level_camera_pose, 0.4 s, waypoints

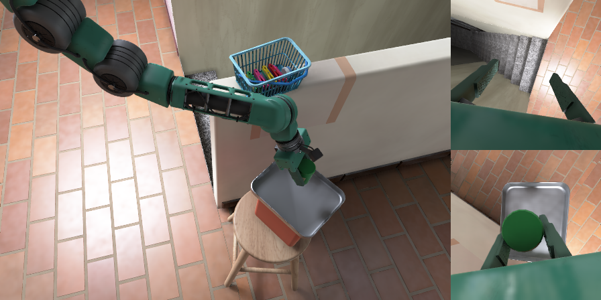R 231 827 417, 44 87 -25, -50 0 -87, 50. L -32 533 1014, 26 95 -16, -95 21 -24, 104. Base. Camera 1596, 1 86 52, 100 -1 0
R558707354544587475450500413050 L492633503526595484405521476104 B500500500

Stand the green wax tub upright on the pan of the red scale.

R559726352544586475452500412044
